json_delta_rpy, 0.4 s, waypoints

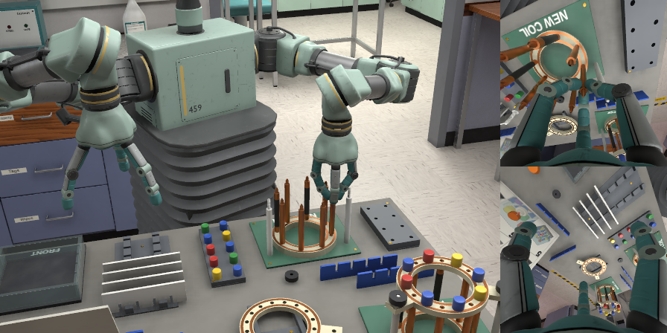R 443 -363 272, 0 0 -100, 0 100 0, 142, tips 0 -82 147, 71 41 147, -71 41 147. L 485 80 123, 0 0 -100, 14 99 0, 6, tips 0 11 145, 10 -6 145, -9 -5 146. Base. Camera 1258 -588 730, -76 46 -47, 53 85 -3

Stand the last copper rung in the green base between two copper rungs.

{"right": {"position": {"x": 0.2, "y": 0.1, "z": 0.0}, "thumb": {"thumb_x": 0.0, "thumb_y": -5.0, "thumb_z": -2.0}, "index": {"index_x": 4.0, "index_y": 3.0, "index_z": -2.0}, "middle": {"middle_x": -4.0, "middle_y": 3.0, "middle_z": -2.0}}, "left": {"position": {"x": -0.1, "y": -0.1, "z": -6.5}, "grip": 0.00, "thumb": {"thumb_x": 0.0, "thumb_y": -14.8, "thumb_z": -8.0}, "index": {"index_x": -17.1, "index_y": 11.9, "index_z": -12.0}, "middle": {"middle_x": 18.5, "middle_y": 10.8, "middle_z": -12.8}}, "base": {"forward": -0.1, "left": 0.0, "turn_left": 0.0}}
